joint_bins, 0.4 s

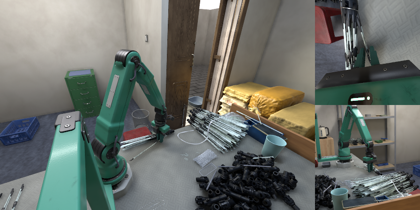R joints -25 21 130 29 6, 309 142 22, 0 0 -100, 33 -94 0, 15. Camera 19 -437 615, 37 80 -47, 91 -42 0

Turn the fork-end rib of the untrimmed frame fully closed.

125 114 124 146 143 35
